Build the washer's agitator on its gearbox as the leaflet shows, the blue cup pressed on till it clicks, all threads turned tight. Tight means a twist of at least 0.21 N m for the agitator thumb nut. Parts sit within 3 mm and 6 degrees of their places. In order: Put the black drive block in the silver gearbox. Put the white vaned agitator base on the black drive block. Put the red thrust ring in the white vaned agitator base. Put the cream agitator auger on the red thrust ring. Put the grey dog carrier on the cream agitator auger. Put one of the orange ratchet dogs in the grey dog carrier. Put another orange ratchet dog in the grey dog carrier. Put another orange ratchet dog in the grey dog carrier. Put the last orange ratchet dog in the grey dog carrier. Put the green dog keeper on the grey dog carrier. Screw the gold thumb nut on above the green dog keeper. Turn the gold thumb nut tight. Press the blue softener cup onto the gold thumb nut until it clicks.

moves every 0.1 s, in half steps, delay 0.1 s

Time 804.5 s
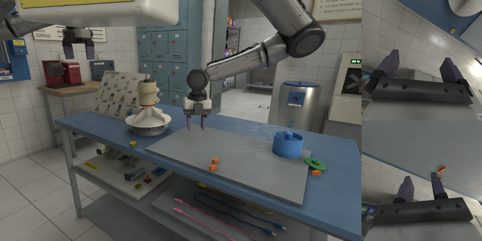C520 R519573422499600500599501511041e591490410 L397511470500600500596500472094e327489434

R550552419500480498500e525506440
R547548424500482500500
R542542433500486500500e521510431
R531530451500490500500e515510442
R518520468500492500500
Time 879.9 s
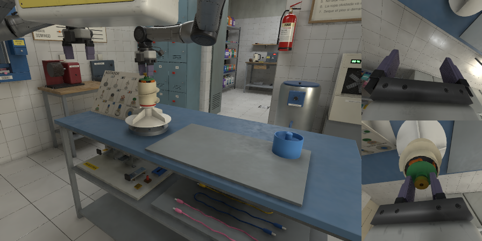C520 R459531505501600500594500465036e525481457 L397511470500600500596500472094e327489434

R500500500500396500500
R500500500500396500500e503480507
R500498500500396500500
R500500500500396500500
R500500500500396500500
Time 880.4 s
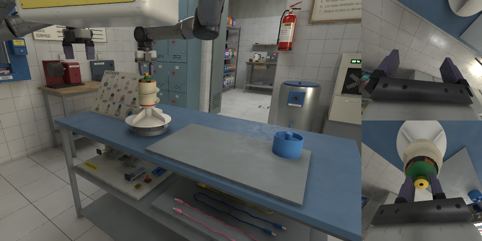C520 R459531505500600500582500557036e525477459 L397511470500600500596500472094e327489434

R500500500500394500500
R500500500500394498500e501482504
R500500500500396498500
R500498500498396500500
R500500500498394500500
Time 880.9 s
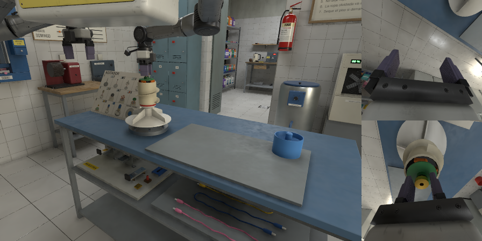C520 R459531505501600500498500600036e525473460 L397511470500600500596500472094e327489434

R500500500500394500500e501484504
R500500500500396500500
R500500500500396500500
R500500500500396500500
R500500500500396500500
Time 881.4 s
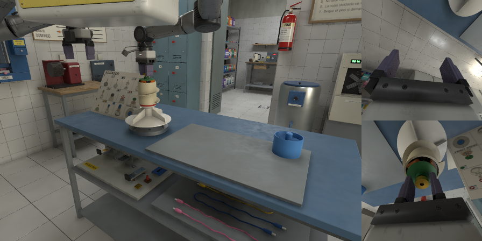C520 R459531505501600500416500555036e525471460 L397511470500600500596500472094e327489434

R500500500500396500500e499486504
R500500500500394500500
R500498500500406500500
R500500500498426500500
R500500500498452500490
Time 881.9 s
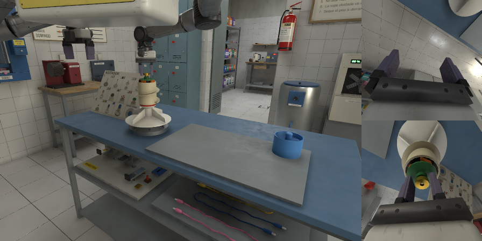C520 R459531505501600500404500471036e525468461 L397511470500600500596500472094e327489434

R500500500500478500500
hold
hold
hold
hold
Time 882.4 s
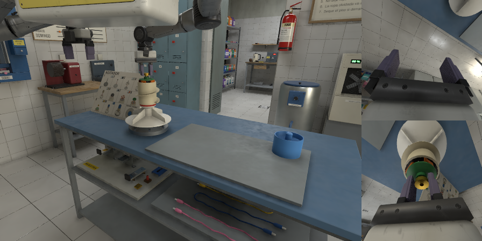C520 R459531505500600500408500462029e525468461 L397511470500600500596500472094e327489434

hold
R500500500500500500496
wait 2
R500500500500524500500
R500500500500552500500e500498500
R500500500500576500500
R500500502500594500500
R500500502500602500500
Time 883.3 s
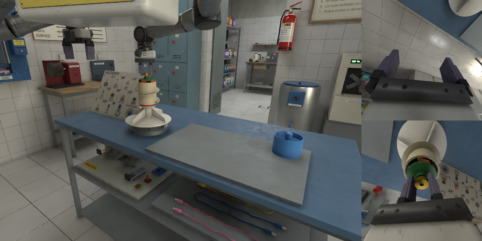C520 R459531505500600500401500513029e525469461 L397511470500600500596500472094e327489434

R502500502500606500500e504508497
R502500502500606500500
R502500502500604500500
R502500502500604500500e502508498
R502500500500606498500
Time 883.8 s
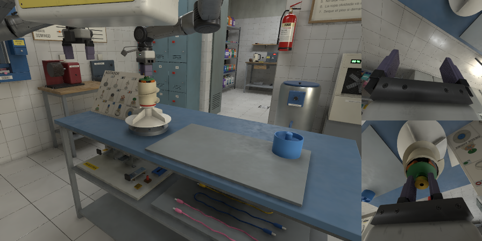C520 R458531505500600500455500589029e525472460 L396511470500600500596500472094e327489434

R502500500500606498500
R502500500500604500500
R502500500500604500500e502508498
R502500500500606500500
R502500500500604498500
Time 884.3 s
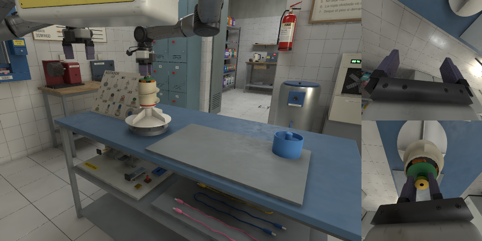C520 R458531505500600500549500587029e525475459 L396511470500600500596500472094e327489434

R502500500500604498500
R502500500500606500500e498510498
R502500500500606500500
R502500500500604500500
R502500500500604500500
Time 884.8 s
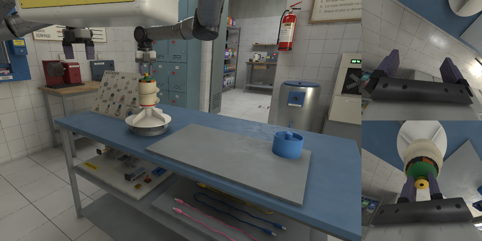C520 R459531505500600500600500509029e525479458 L396511470500600500596500472094e327489434

R502500500500604500500
R502500500500606500500e497514494
R502500500500606500500
R502500500500604500500
R500500500500604500500e495518495
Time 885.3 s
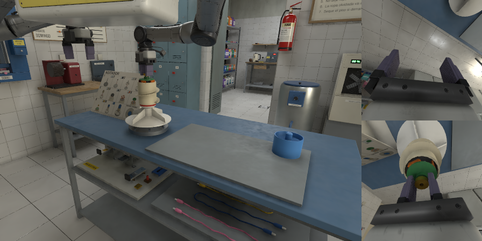C520 R459531505500600500563500422029e524484456 L396511470500600500596500472094e327489434

R500500500500606500500
R500502500500604500500
R500502500500602500500
R500500500500586500500e493514493
R500500500500564500510
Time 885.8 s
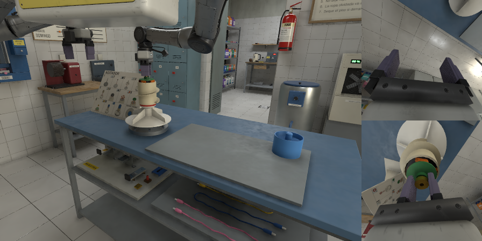C520 R459531505500600500476500403029e522489454 L396511470500600500596500472094e327489434

R500500500500534500507
hold
hold
R500502500500496500500
R500502500500476500500
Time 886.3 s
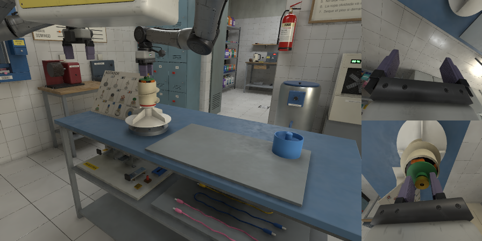C520 R459532505500600500463500407036e522490453 L397511470500600500596500472094e327489434

R500500500500452500500
R500498500500424500500
R500498500500406500500e508476511
R500500500500398500500
R500500500500394500500
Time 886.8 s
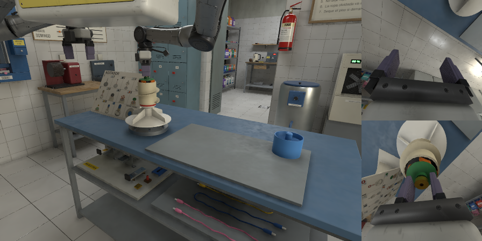C520 R459531505500600500532500405036e523486455 L397511470500600500596500472094e327489434

R500500500500394500500
R500500500500396500500e508478509
R500500500500396500500
R500500500498396500500
R500500500498394498500
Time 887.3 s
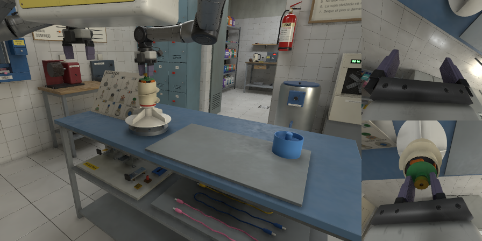C520 R459532505500600500596500473036e525481457 L397511470500600500596500472094e327489434

R500500500500396500500e503478507
R500498500500396500500
R502498502500394500500
R500500500500394500500
R500500500500396500500
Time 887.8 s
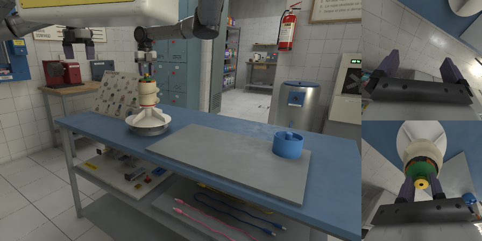C520 R459531505500600500576500565036e525476459 L397511470500600500596500472094e327489434

R500500500500396500500e499484506
R500500500500396500500
R500500500500394500500
R500500500498394500500
R500500500498396500500e497486505
